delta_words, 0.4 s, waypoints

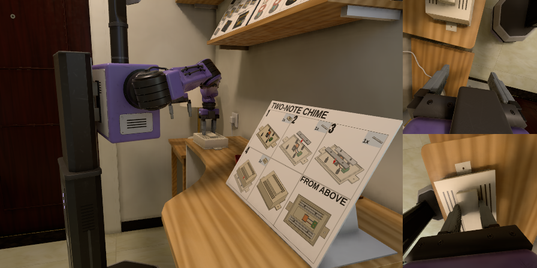R 40 275 1380, 0 100 1, 94 -1 34, 41. L -111 212 1533, 13 98 -13, -94 8 -33, 94. Base. Camera 334, 0 20 98, 100 -1 0

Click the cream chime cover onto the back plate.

R down 14 tipaway 0 close 10 L right 1 B500500500
